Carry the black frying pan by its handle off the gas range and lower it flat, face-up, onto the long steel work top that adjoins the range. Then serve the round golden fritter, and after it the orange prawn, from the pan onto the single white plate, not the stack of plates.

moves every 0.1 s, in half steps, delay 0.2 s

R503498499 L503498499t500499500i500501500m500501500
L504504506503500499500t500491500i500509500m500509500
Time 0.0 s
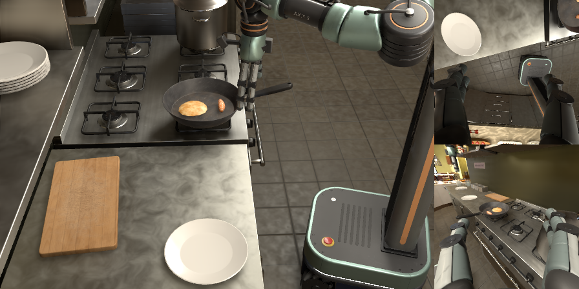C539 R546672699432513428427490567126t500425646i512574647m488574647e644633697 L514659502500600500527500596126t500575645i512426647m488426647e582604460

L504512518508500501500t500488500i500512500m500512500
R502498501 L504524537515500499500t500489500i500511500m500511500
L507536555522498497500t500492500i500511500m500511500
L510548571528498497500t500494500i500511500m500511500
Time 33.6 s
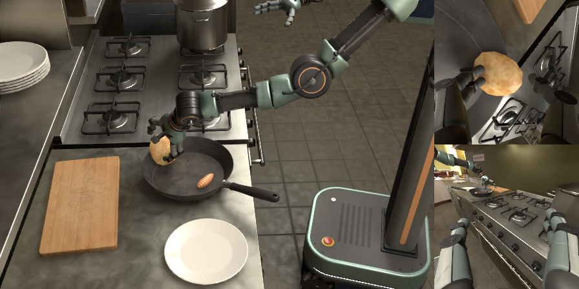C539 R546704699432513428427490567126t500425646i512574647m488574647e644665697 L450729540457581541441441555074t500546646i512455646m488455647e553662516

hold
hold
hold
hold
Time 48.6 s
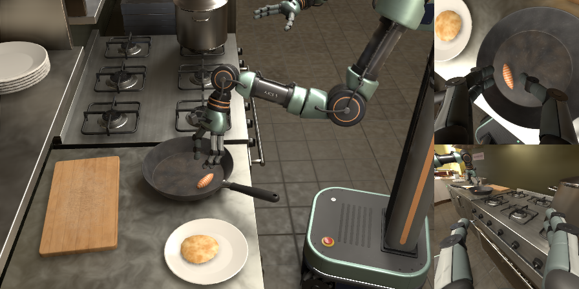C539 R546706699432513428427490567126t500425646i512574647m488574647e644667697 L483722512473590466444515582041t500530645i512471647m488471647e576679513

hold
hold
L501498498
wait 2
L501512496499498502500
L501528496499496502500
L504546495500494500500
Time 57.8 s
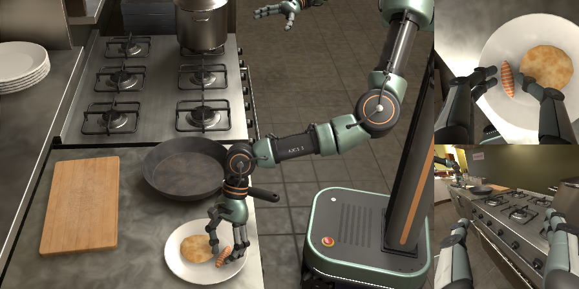C539 R546706699432513428427490567126t500425646i512574647m488574647e644667696 L496736443482590460426515566035t500527646i512474647m488474646e582659474

L525420515t500511500i500489500m500489500
L536416525i500490500
L539422528
L536436525
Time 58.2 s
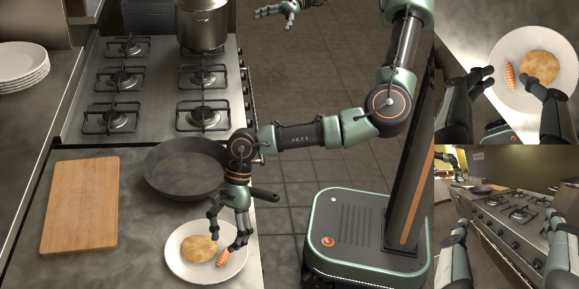C539 R546706699432513428427490567126t500425646i512574647m488574647e644667696 L499722445482590460426515566050t500535646i512467647m488467647e587646462

L526452517
L518468515
L509484510
hold
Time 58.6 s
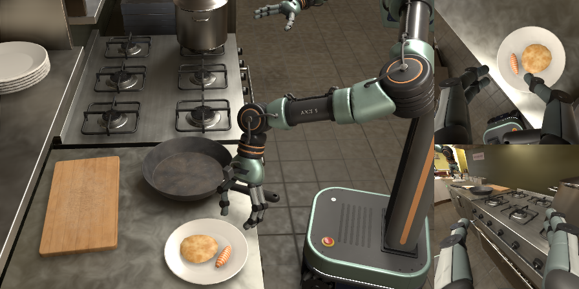C539 R546706699432513428427490567126t500425646i512574647m488574647e644667696 L505710449482589459426515566059t500539646i512462647m488463647e585622454

hold
hold
hold
hold
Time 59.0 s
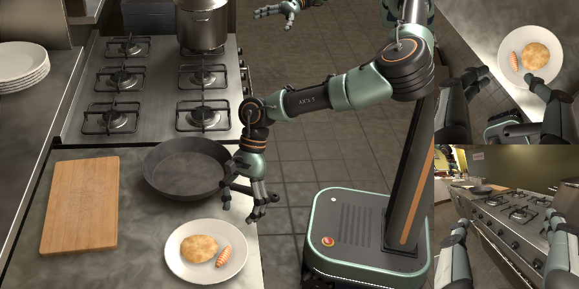C539 R546706699432513428427490567126t500425646i512574647m488574647e644667697 L506709450482590460426515566059t500539646i512462647m488463647e584619454

L503496497
hold
hold
hold
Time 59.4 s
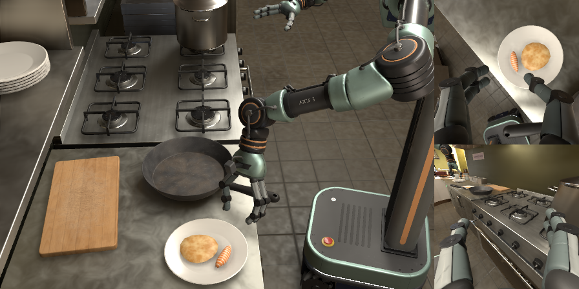C539 R546706699432513428427490567126t500425646i512574647m488574647e644667697 L506709450482590460426515566059t500539646i512462647m488463647e583617454

hold
hold
hold
hold
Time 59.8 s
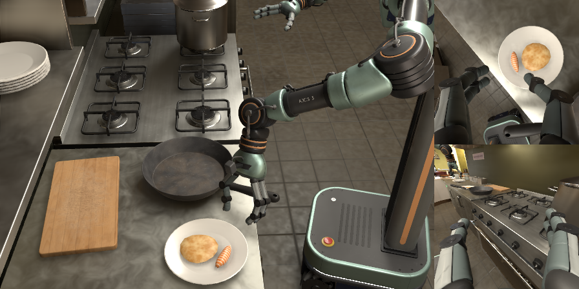C539 R546706699432513428427490567126t500425646i512574647m488574647e644667696 L506709450482590460426515566059t500539646i512462647m488463647e583617454

hold
hold
hold
hold
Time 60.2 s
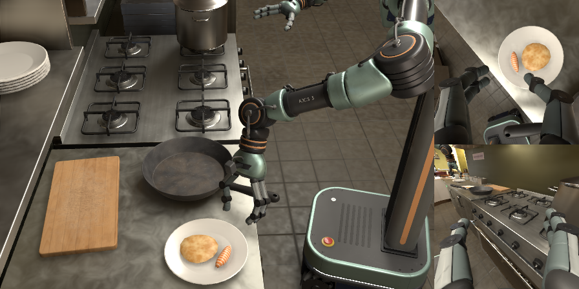C539 R546706699432513428427490567126t500425646i512574647m488574647e644667696 L506709450482590460426515566059t500539646i512462647m488463647e583617454

done
